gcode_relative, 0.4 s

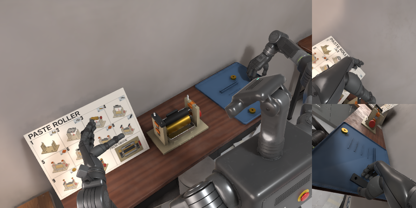R 515 -504 22, -2 -7 -100, 19 98 -7, 34, tips 15 22 125, 21 71 126, 4 71 125, -12 72 122, -28 74 109. L 355 365 361, 47 -88 6, -88 -47 -3, 96, tips 15 12 123, 21 -106 124, 4 -106 125, -13 -107 122, -28 -104 102. Base. Camera -253 456 1002, 66 -30 -69, -51 -85 -11

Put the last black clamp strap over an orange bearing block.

T1 G91 G1 X0.0 Y0.0 Z0.0 A0.0 B0.0 C0.0 S20.7
T1 M100 (thumb) -0.3 6.9 0.5
T1 M100 (index) -0.2 -8.2 0.0
T1 M100 (middle) 0.0 -6.7 0.0
T1 M100 (ring) 0.0 -6.0 0.0
T1 M100 (little) 0.2 -5.9 0.1
